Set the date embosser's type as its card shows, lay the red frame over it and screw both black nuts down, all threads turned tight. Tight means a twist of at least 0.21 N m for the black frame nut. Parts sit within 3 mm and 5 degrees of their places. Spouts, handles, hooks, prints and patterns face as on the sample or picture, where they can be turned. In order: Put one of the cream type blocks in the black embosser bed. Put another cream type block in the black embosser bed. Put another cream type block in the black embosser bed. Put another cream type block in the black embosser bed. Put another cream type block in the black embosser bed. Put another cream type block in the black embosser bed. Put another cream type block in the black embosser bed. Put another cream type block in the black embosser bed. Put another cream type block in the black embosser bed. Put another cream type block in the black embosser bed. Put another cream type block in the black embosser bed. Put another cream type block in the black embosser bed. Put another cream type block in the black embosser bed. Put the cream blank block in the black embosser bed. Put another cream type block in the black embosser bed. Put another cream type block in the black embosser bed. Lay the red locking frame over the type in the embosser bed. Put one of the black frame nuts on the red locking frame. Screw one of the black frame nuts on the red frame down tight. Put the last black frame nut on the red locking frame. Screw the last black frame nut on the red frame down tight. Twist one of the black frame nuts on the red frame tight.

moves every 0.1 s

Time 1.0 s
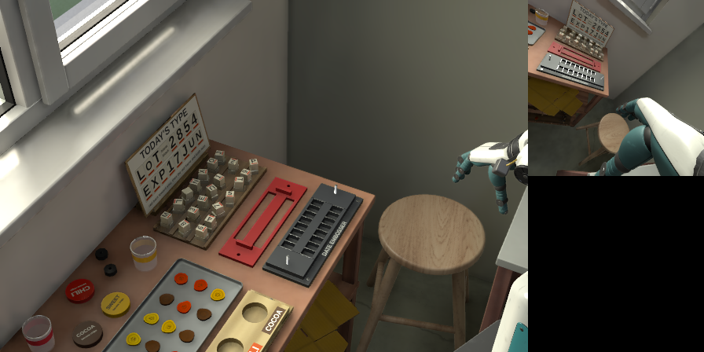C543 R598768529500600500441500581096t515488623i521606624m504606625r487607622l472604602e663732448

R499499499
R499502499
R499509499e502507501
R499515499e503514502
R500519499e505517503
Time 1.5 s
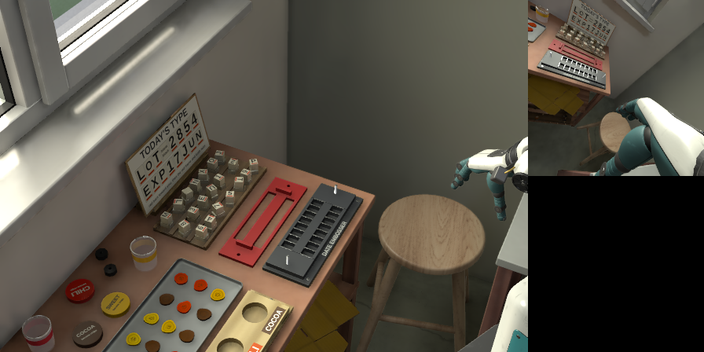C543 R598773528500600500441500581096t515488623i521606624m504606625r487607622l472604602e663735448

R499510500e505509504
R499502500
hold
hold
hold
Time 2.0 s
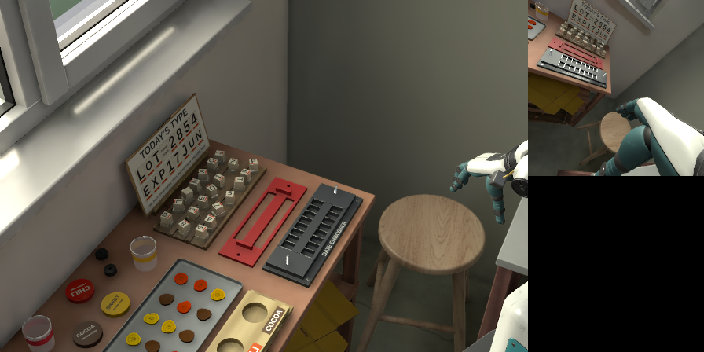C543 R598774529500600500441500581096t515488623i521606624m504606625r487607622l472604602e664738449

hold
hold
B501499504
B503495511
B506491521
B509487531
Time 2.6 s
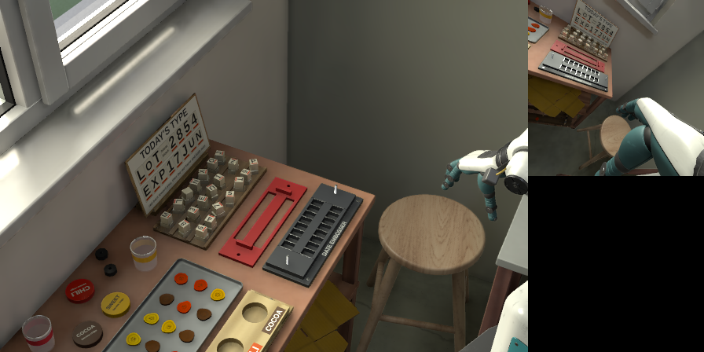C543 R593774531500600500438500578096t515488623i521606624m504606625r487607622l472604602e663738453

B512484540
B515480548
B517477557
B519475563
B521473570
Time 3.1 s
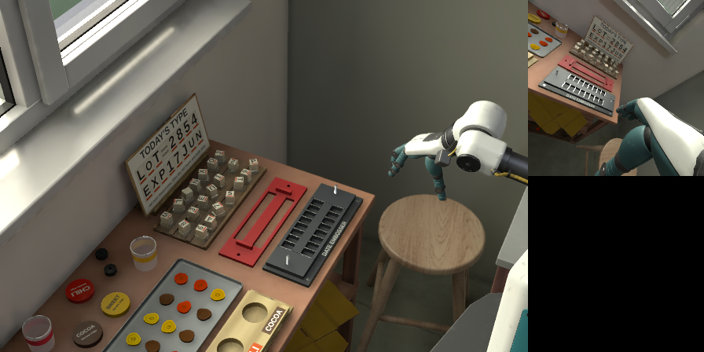C543 R567774545500600500424500565096t515488623i521606624m504606625r487607622l472604602e652738480

B523471575
B524469580
B525468582
B526467583
B527467585
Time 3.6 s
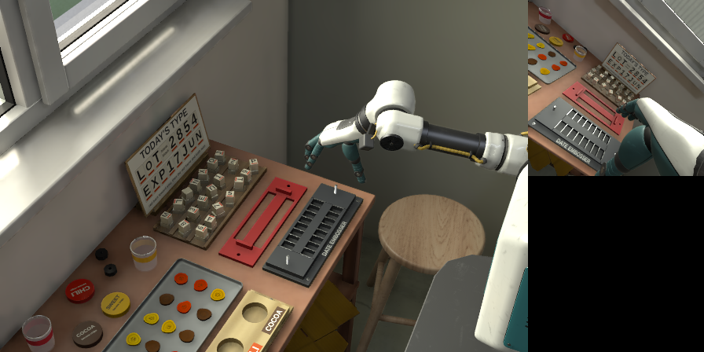C543 R524774554500600500408500540096t515488623i521606624m504606625r487607622l472604602e625738515

B526467586
B525468582
B524469579
B524470576
B522472571
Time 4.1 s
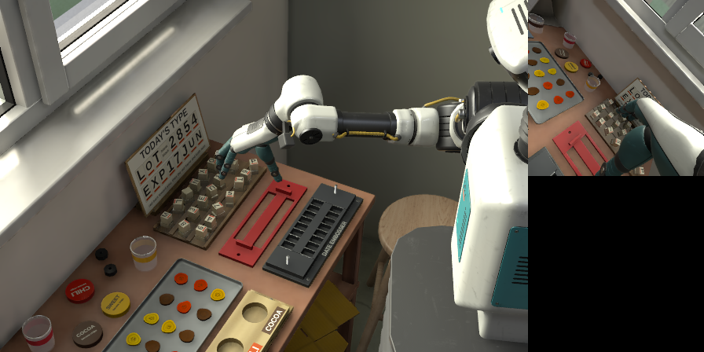C543 R480775550500600500401500511096t515488623i521606624m504606625r487607622l472604602e587738543

B520475565
B517478558
B515480550
B512483542
B509487532
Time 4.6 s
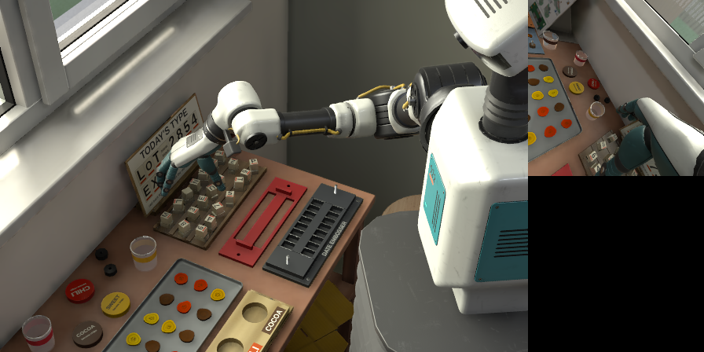C543 R453775541500600500400500493096t515488623i521606624m504606625r487607622l472604602e557738554

B506491523
B504494514
hold
hold
hold
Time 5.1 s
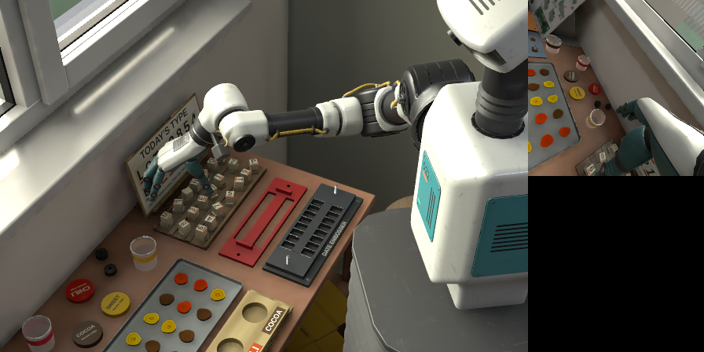C543 R448775539500600500401500489096t515488623i521606624m504606625r487607622l472604602e550738556

hold
hold
hold
R500499500500501500500
R502501502500503499500
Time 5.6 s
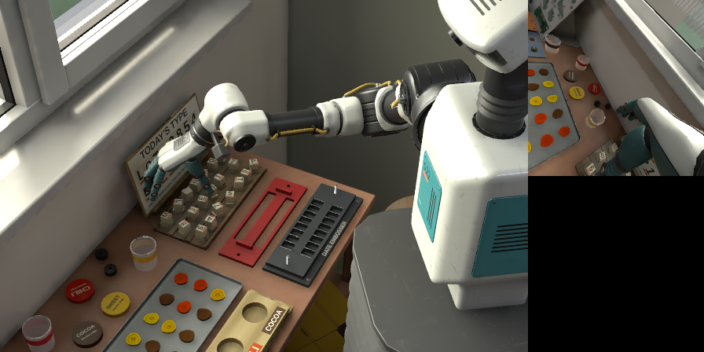C543 R448775539500600500401500490096t515488623i521606624m504606625r487607622l472604602e551738556

R505503506499507497500
R507506511499511496500
R509508516499515495500
R512511520498519494500
R514512525498523493500
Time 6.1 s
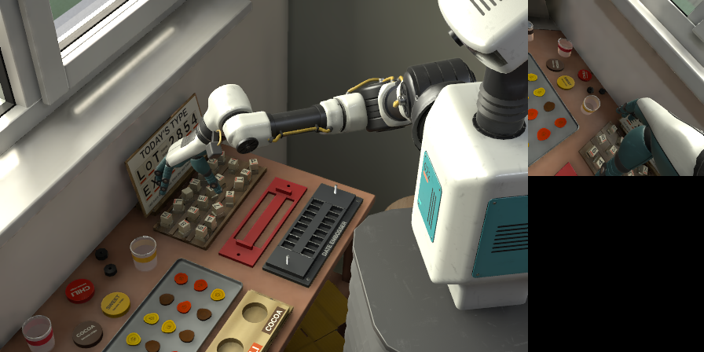C543 R453780547508600495402509515096t515488623i521606624m504606625r487607622l472604602e553736558

R516512528499526494500
R517511530500528495500
R518511532501530496500
R518509534502531497500
R518508534503531499500
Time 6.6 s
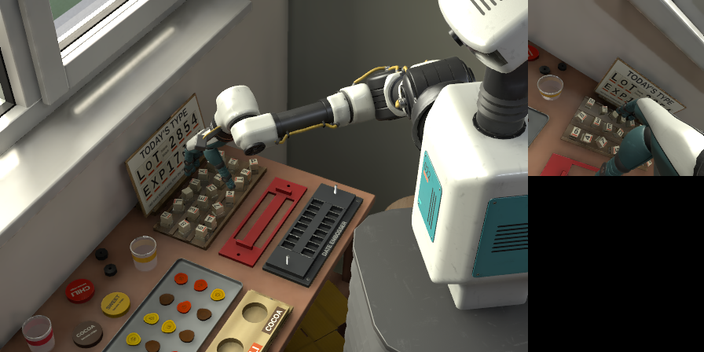C543 R462786564512599490423515562096t515488623i521606624m504606625r487607622l472604602e557732562

R517505533504529500500
R517503532505528501500
R516501530506526502500
R514500527506523504500
R512499523506519504500
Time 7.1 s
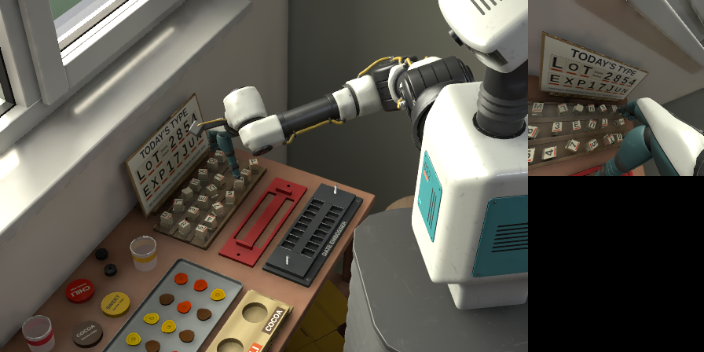C543 R470788580504600495458506591096t515488623i521606624m504606625r487607622l472604602e559727565

R510498519505515503500
R507497513504511503500
R504497508503507502500
R502498503
R501499500500501500500
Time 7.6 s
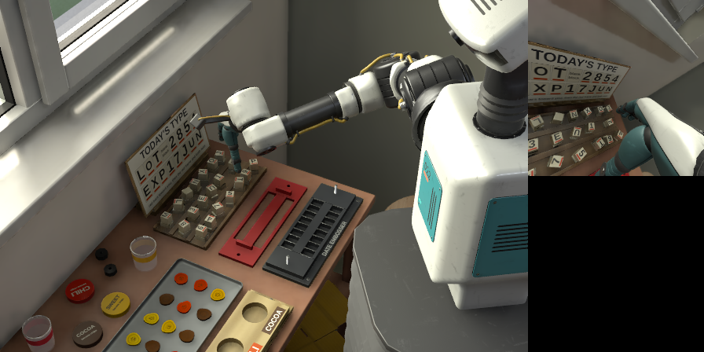C543 R472787585500600500471500596096t515488623i521606624m504606625r487607622l472604602e560726566

hold
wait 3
R500498498
R500497498
hold
hold
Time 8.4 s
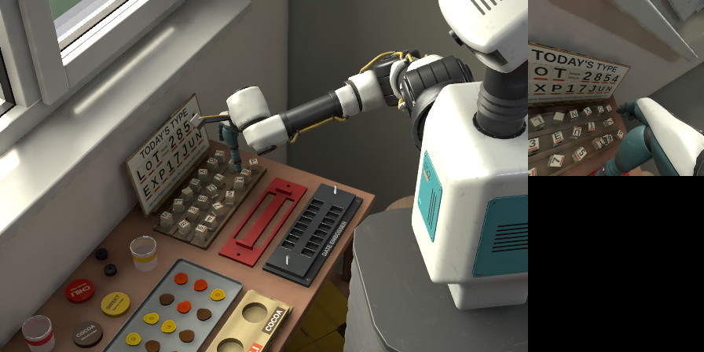C543 R472787585500600500471500596096t515488623i521606624m504606625r487607622l472604602e560725566

hold
Rm500498500
Ri498500500m500481499r500489501l500498501
Ri496500500m500456485r500458494l502476507
Ri495500500m502445462r502437467l506446496
Rm502460457r503450448l507439468
Ri498500500m502483470r502478457l505462455
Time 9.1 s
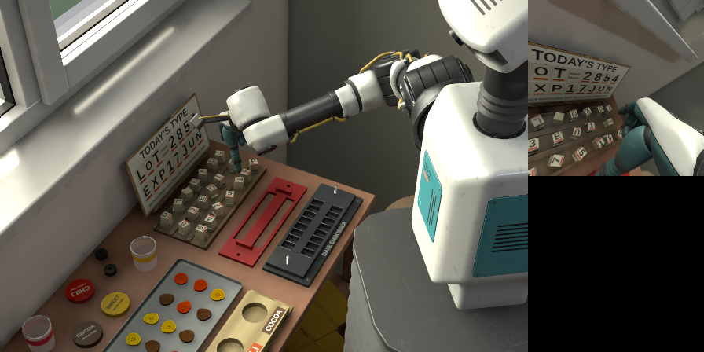C543 R472787585500600500471500596073t515488623i516605624m505547591r489543590l477549597e560725566

Rl501489465
Rm500499494l500500486
Rm500500495r500500498l501500496
R499498499500499500500r500500498l501500498
R497498500501497499500r500500498
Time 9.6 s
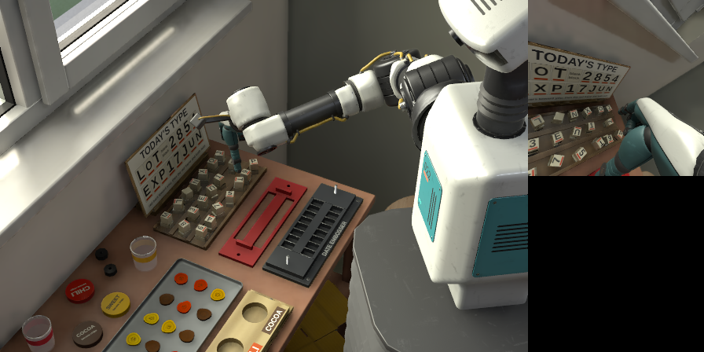C543 R472787585500600500471500596072t515488623i515606624m506544575r490539569l479538562e560725567

R492498503502489497500r500500498
R485498507503480494500l500501499
R479499517503472494500
R478503528502468494500r500501499l500501499
R486512539500467497500
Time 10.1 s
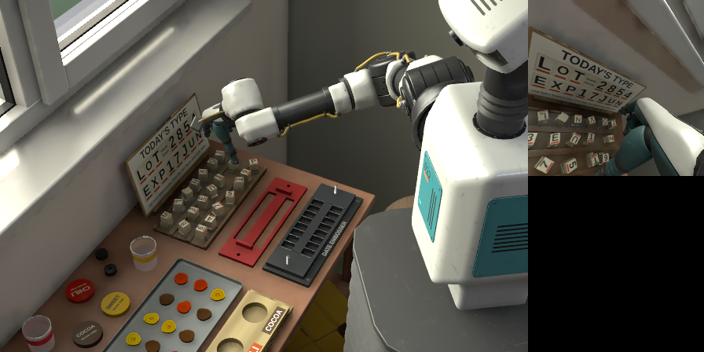C543 R465787592508600505439501579072t515488623i515606624m506544574r490540567l479539560e557725566

R500522543497468500500
R512526540495472503500
R519525531496477505500
R522523522497481505500
R520520515498485504500
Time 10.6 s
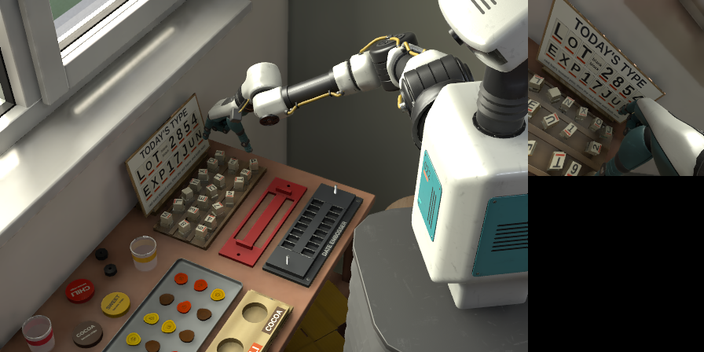C543 R470800610503600501410502543072t515488623i515606624m506544574r490540567l479539560e559718570

R513513509498490503500
R508507504499495502500
hold
hold
hold
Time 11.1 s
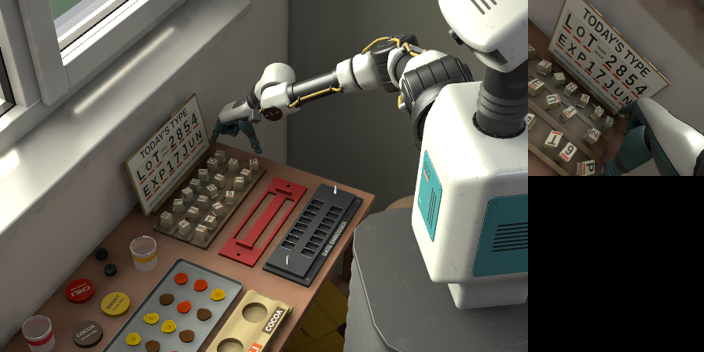C543 R473805613500600500406500534072t515488623i515606624m506544574r490540567l479539560e559718570

hold
hold
hold
R501497497
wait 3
R500495498
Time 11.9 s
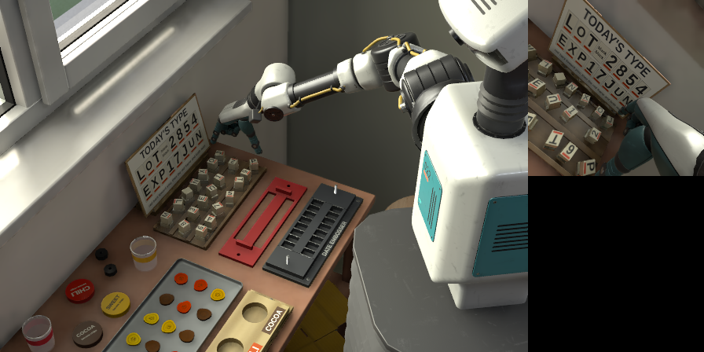C543 R474805613500600500406500534072t515488623i515606624m506544574r490540567l479539560e559718570

R500490498e499495499
R500483498e499490498
R501480498e499488496
R502486498e499493496
hold
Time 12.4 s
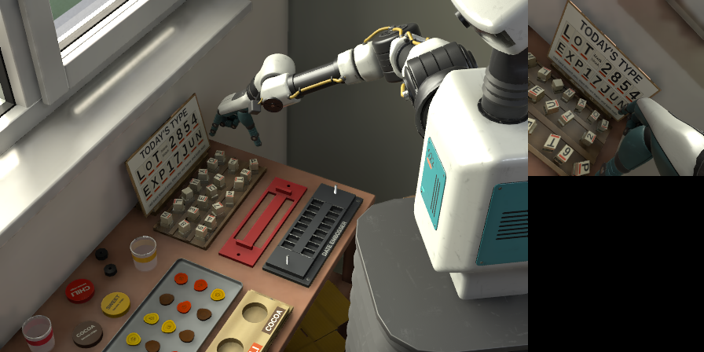C543 R473798613500600500406500534072t515488623i515606624m506544574r490540567l479539560e559712570

hold
hold
hold
hold
hold
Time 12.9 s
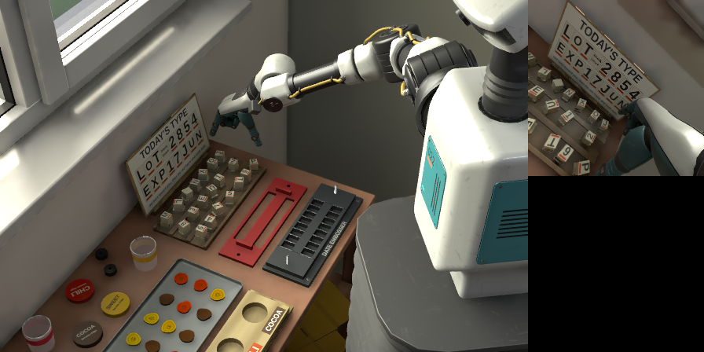C543 R474799613500600500406500534072t515488623i515606624m506544574r490540567l479539560e559713570

B503506500
B508514500
B511517500
B508512500
hold
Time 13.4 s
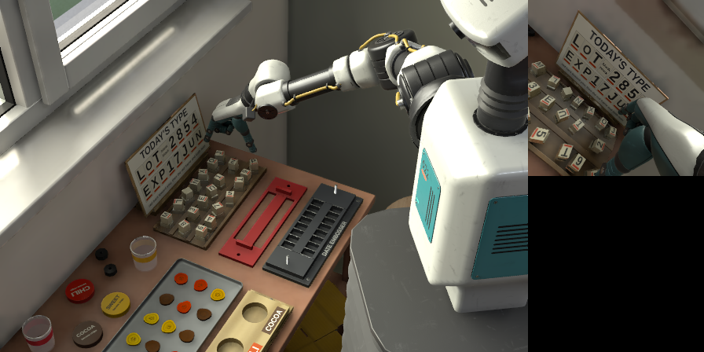C543 R470798606500600500406500534072t515488623i515606624m506544574r490540567l479539560e557713564

hold
hold
hold
hold
hold
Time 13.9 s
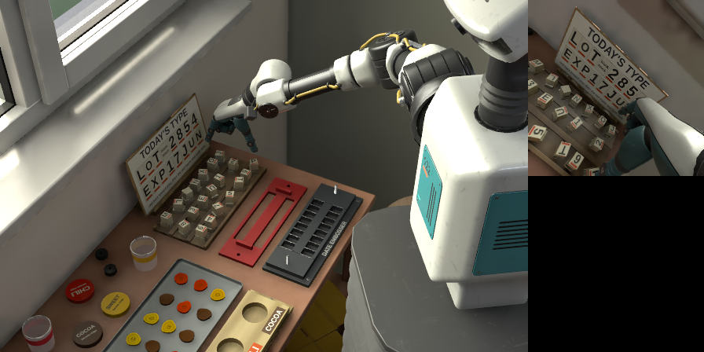C543 R471799607500600500406500534072t515488623i515606624m506544574r490540567l479539560e557713564

hold
hold
hold
R501499499t500503501i500497501
R501499498t500512501i500489501
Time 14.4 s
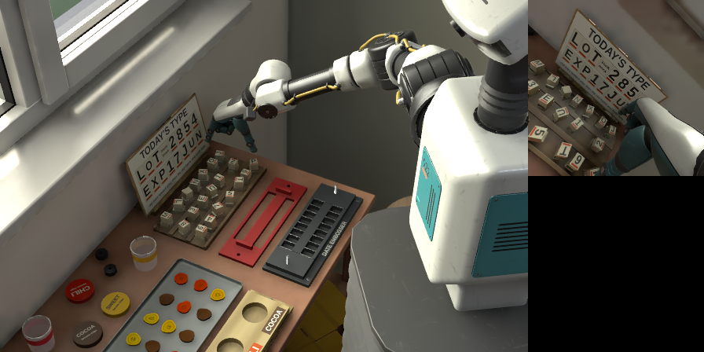C543 R471799607500600500406500534069t515489624i515603624m506544574r490540567l479539560e557713564

R501499497i500489501
R501499498t500512500i500487500
R501500498t500511500i500487500
R501500498t500513500i500487500
R501501498t500513500i500487500
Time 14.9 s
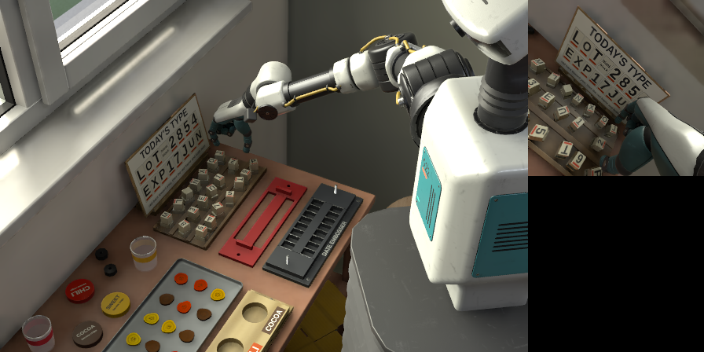C543 R471800607500600500406500534037t515510624i515581625m506544574r490540567l479539560e557714563

R501503498t500511500i500488500
R501505498t500510500i500488500
R501506498t500509500i500496500
R501505499t500508500i500496500
R501505498t500502499i500495499r500500499
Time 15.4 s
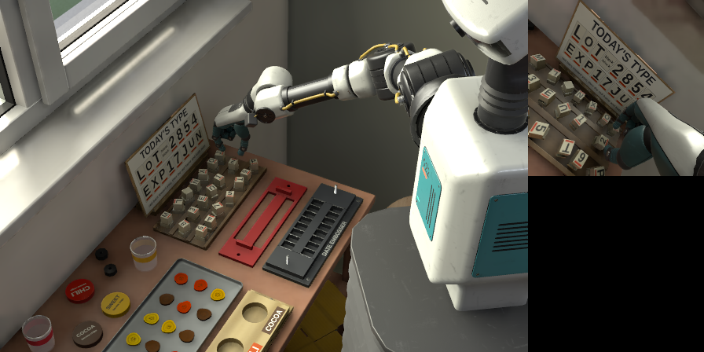C543 R472803607500600500406500534018t515524624i516570625m506543574r490540567l479539560e556718561

R501505498t501515496i502480495m500500498r500500497l500500498
R501504499t500505499i500496499m500500499r500500499l500500499
R501503499t501516496i501488496m500500498r500500498l500500498
R501502498t499494502i498509503m500500501r500500501l500500501
R501500498
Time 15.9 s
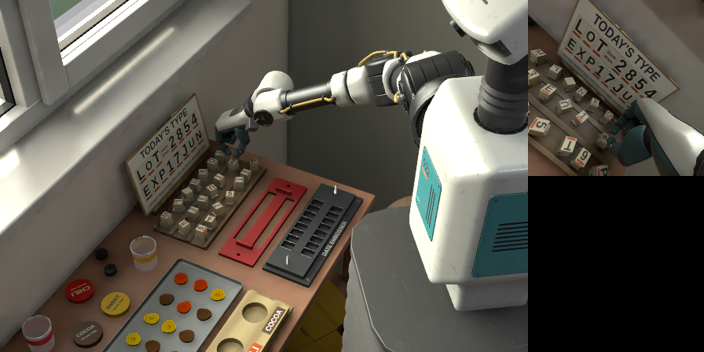C543 R472806607500600500406500534004t515533623i516560624m506543573r490540565l478539559e555721559

R501500498i499510503m500500502r500500502
R501500499
R500500498
hold
R501499498
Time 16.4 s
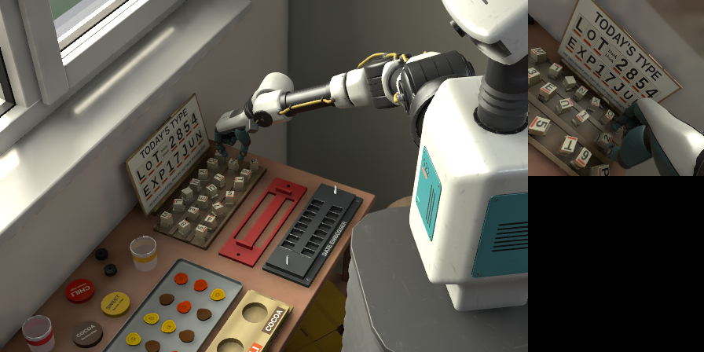C543 R472807607500600500406500534013t515527624i515567626m506544575r490540566l478539559e554722559

hold
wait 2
R499500498
R499503499
R499507499
R499510498
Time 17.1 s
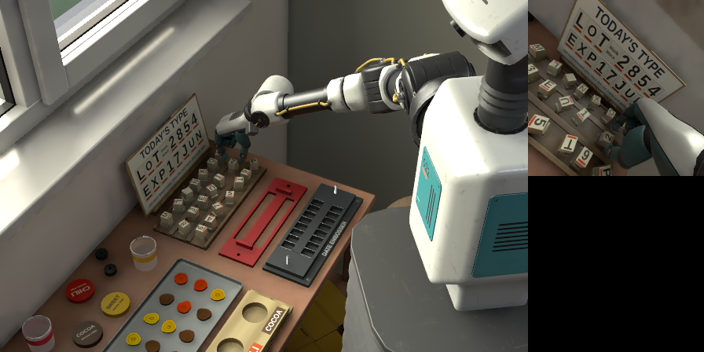C543 R472810608500600500406500534013t515527624i515567626m506544575r490540566l478539559e552724557

R499512498
R500511498
R501506498
hold
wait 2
R500498498t500505500i500494500
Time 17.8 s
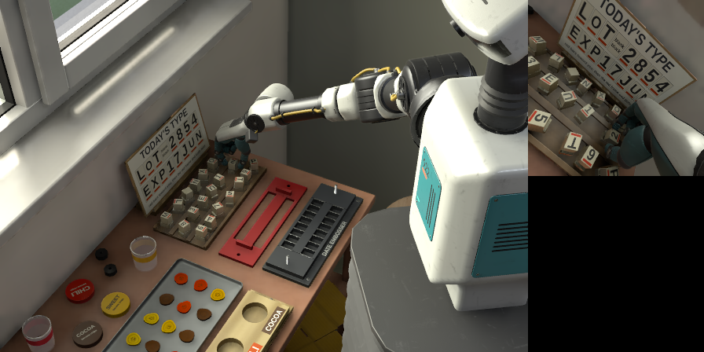C543 R472814608500600500406500534013t515527624i515567626m506544575r490540566l478539559e549728554

R500499498
Rt500505500i500494500
Rt500504500i500494500
Rt501503499i501495498
R501497498t501508498i502491497m500500497r500500498l501500498
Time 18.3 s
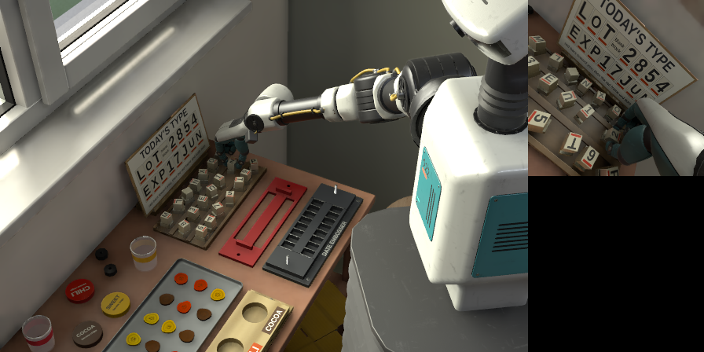C543 R472815608500600500406500534006t515531625i515560626m506543574r490540566l478539559e548728554

R501493498t501514496i502487495r500500497
R500486498t501515495i502487495m500500497r500500497l501501497
R501475498501501500500t501515495i502486495m500500497r500500497
R501468497501502500500m500500497r500500497l501500498
R503473491501506499500t502514496m500500497r500500497l500500498
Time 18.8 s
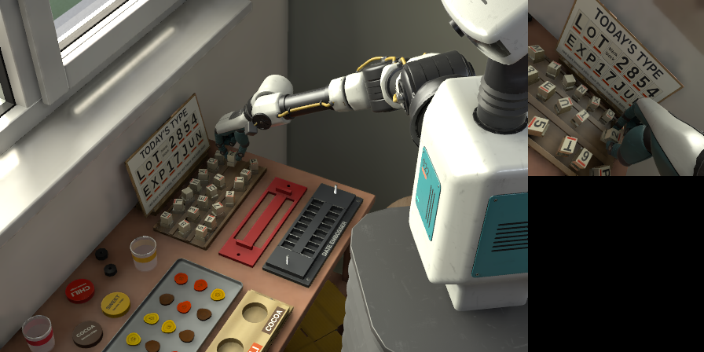C543 R472807607500600501406500535005t515532624i516560625m506544570r490540562l479540556e555722559

R503481486501510498500m500500497r500500497l500500498
R505489480502514497500
R506494477502518497500m500500497r500501497l500501498
R508497475502521497500
R511497472502525496500m500500497l500501498
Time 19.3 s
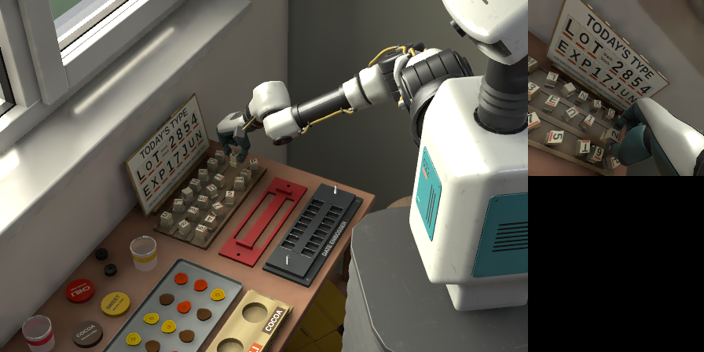C543 R475802598505600503419503558005t515532624i516560625m506544566r490541558l478541553e562718561

R518497467502530496500
R525497464502534497500m500501498r500501499l500501499
R534498464501536498500
R539499465500537499500
R544499466500538501500r499501499
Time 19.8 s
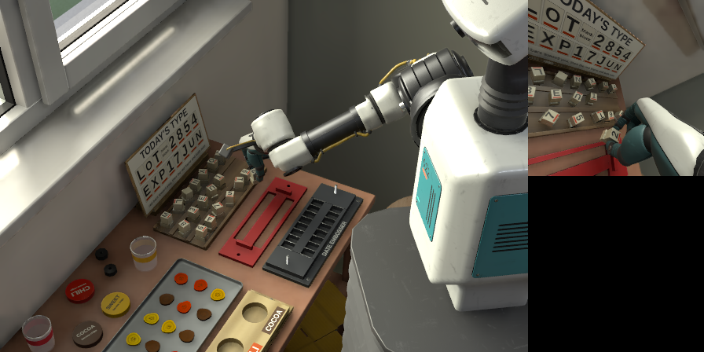C543 R489801581510599501464503593006t515532624i516560625m506545563r490542557l478542551e569724556

R545500466501538503500
R545500466502539504500
R543501465502539504500
R537503467502537503500
R528507473502530502500
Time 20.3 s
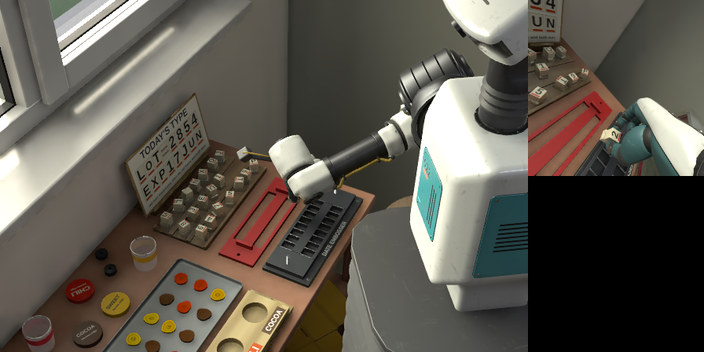C543 R510802565502600500530499595006t515532624i516560625m506545563r490542556l478542551e579733547

R517514482501520501500
R509518489501511500500
R503515495
R500510498
hold
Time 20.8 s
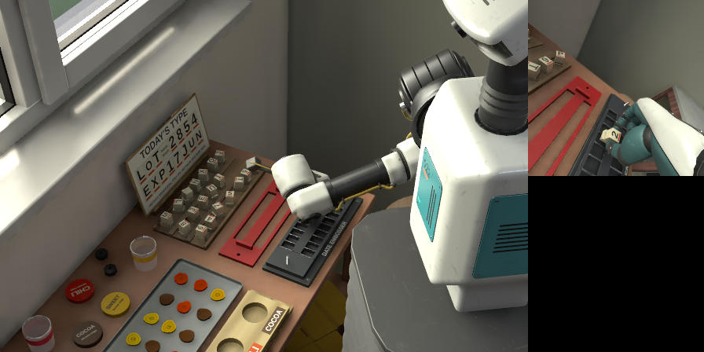C543 R515809560501600502548498588006t515532624i516560625m506545563r490542556l478542551e581741536

hold
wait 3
R499500500
R498500500
hold
hold
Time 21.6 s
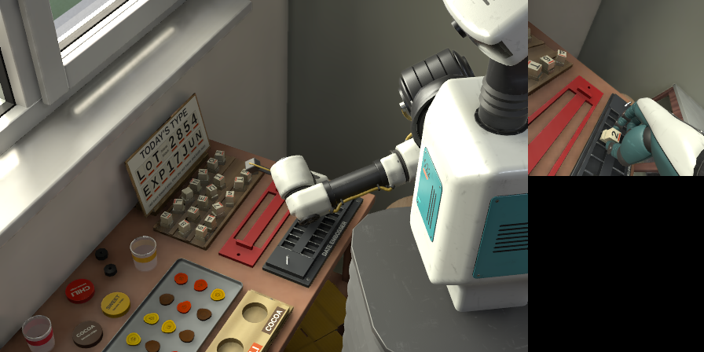C543 R515809560501600501547498588006t515532624i516560625m506545563r490542556l478542551e580742536

hold
R499500499499502500500
R499501499499504500500
R499503499
R499505499
R499506498
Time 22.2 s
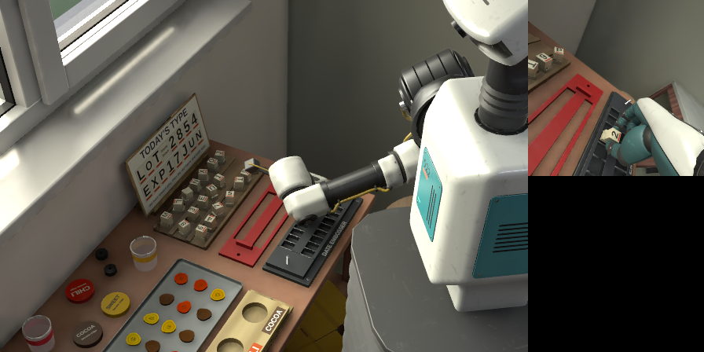C543 R515811560501600500551499586006t515532624i516560625m506545563r490542556l478542551e579743535

R499506499
R500506499
R499505499
R499503499
hold
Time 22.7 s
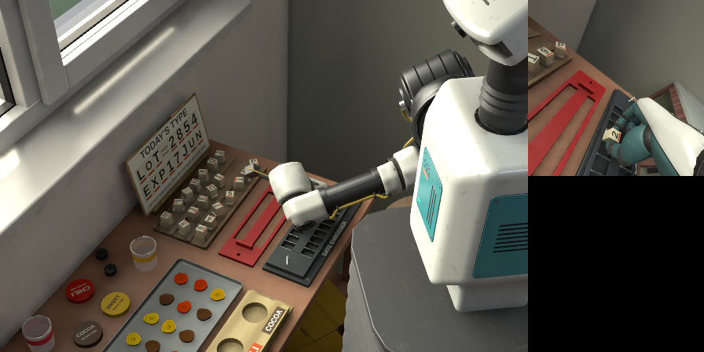C543 R515814560501600500551499586006t515532624i516560625m506545563r490542556l478542551e579744533

hold
Rt502511497i502490497r500501500
R499498499t500504499i500496499r500501500
Rt500499500i500501500r500499500
R499497499t500497500i500503500r500499500
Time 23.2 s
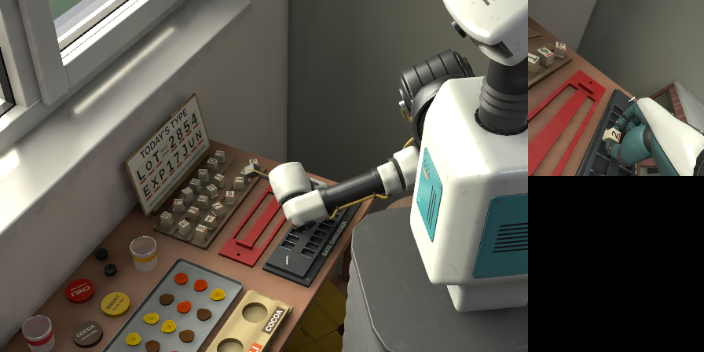C543 R515814560501600500550499586007t515531624i515561626m506545563r490543556l478542551e579744533

R500494499t500495500i500504500
R499489500
R496481502t500499500i499503500m500499503r500499502l500499502
R491475504500498501500m500498504r500499504
R482479510500496501500i500502500m500499507l501498505
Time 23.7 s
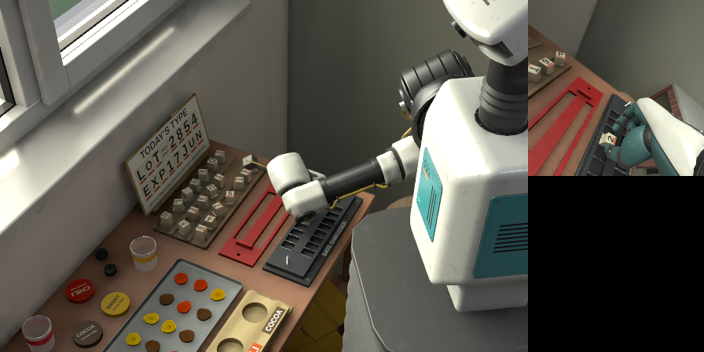C543 R513808561501600501550499587013t515527624i515566626m507544566r490541558l478541553e578741538

R471488517501494501500i500501500m500500506r500499506l500499504
R462495523501492502500l500500503
R457498525501491503500m500499503r500500504l500500502
R455499526501491503500m500500502r500500502
R454498527502490503500m500500502r500500502l501500501
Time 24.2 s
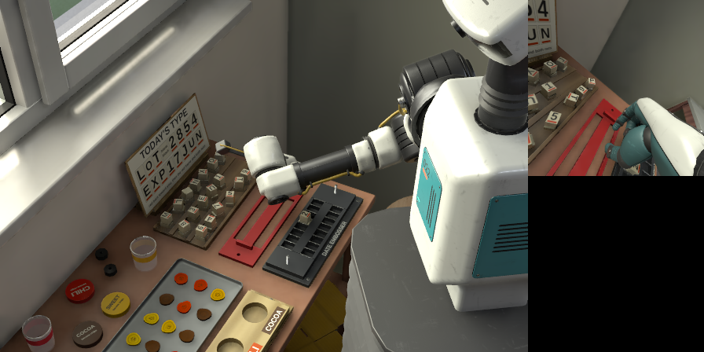C543 R494805573497600501538500593012t515527624i515567626m507543572r490540565l478540558e566741541

R455498527502490504500l501500501
R455498527502490504500m500500501
R456499527501490504500
R456499527501490503500l500499501
R456499527501490503500
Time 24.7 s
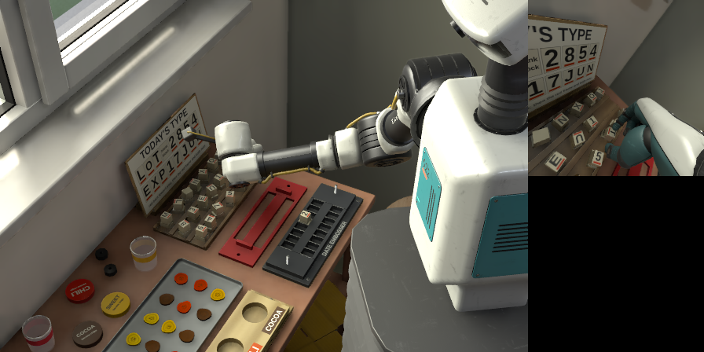C543 R472805587491600502521500598013t515527624i515567626m507543574r490540566l479540559e548742539

R457499526501491504500t500499500
R462502523501492504500
R469506519501493503500
R480508511501495502500
R490506504
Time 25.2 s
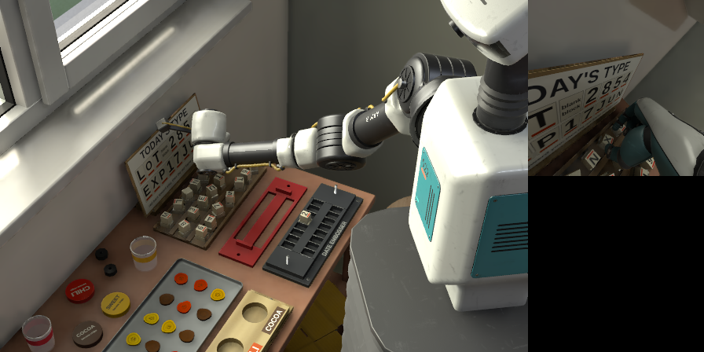C543 R454807598487599501508500600013t515526624i515567626m507543574r490540566l478539559e528740534

R497503500
hold
hold
hold
hold
R502498498
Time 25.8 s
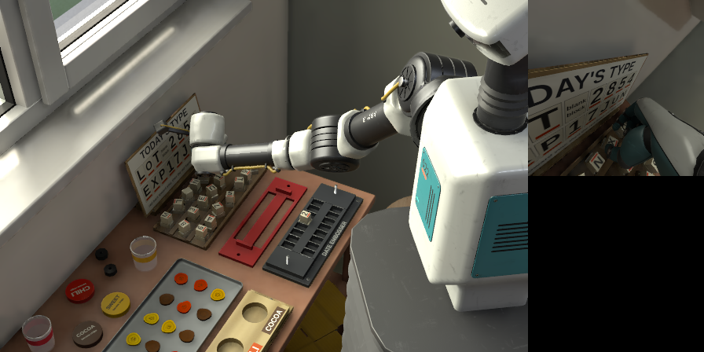C543 R453809599486599501507500600013t515526624i515567626m507543574r490540566l478539559e526739533

hold
hold
R501497499
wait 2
R504500498500501500500
R506501497500502500500
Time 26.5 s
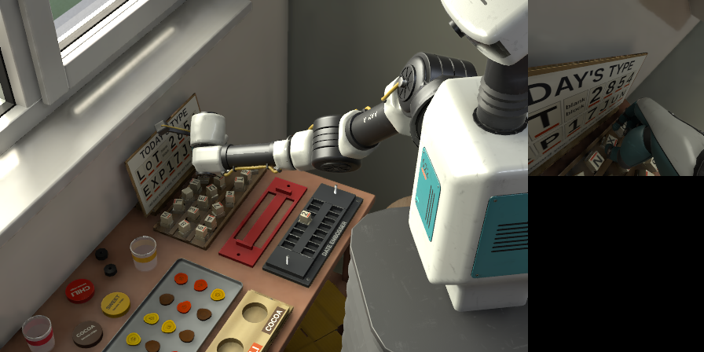C543 R453809598486599501508500600013t515526624i515567626m507543574r490540566l478539559e527740533

R505505497500502500500
R502507498
R501509499
R500508499
hold
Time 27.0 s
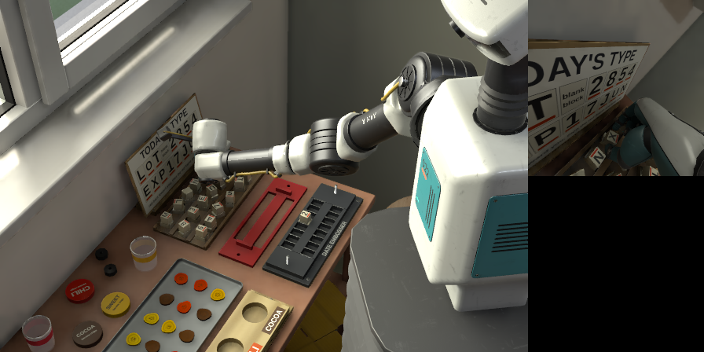C543 R454813598486599501510500600013t515526624i515567626m507543574r490540566l478539559e525740531

hold
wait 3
R501498499
Rt500505500i500494500
R501499499
Rt500505500i500494500
